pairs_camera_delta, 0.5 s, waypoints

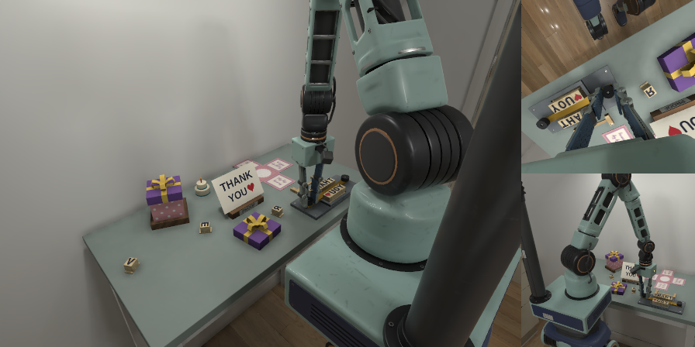R 136 67 849, 2 86 51, -87 27 -42, 24. Base. Camera 1358, -3 -86 -51

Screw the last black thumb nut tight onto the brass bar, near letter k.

position x=+1 y=-2 z=+1 rotation rx=+1.9 ry=+58.8 rz=+34.1 grip=-24 | base forward=+0 left=+0 turn_left=+0.0
